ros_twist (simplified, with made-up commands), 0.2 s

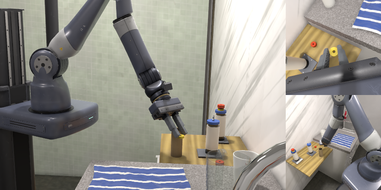R 545 77 114, 65 -26 -71, -37 -93 0, 23. Base. Camera 942 -938 476, -46 86 -21, 88 47 1

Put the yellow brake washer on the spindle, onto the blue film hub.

twist: {linear: {x: 0.072, y: 0.178, z: 0.141}, angular: {x: 0.01, y: -0.03, z: 0.22}}
gripper: {position: 0.014}
cmd_vel: {linear: {x: 0.000, y: 0.000}, angular: {z: 0.00}}
